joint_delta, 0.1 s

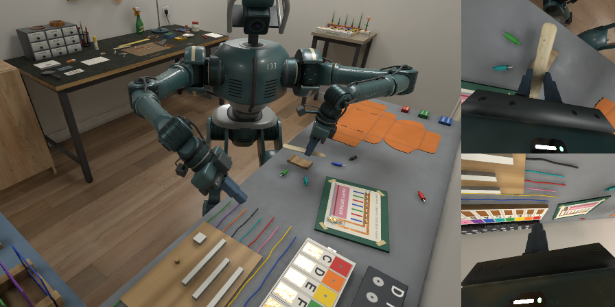R joints 95 25 -88 54 -54 64 -52, 652 -76 154, 20 69 -69, -96 28 0, 0. L joints 104 61 -98 128 108 -81 -47, 331 182 71, -10 -21 -97, -92 38 1, 23. Torso joints 264. Base. Camera 1166 -132 635, -82 5 -57, 4 100 3

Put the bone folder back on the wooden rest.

L484485500509486493432477 B500500500
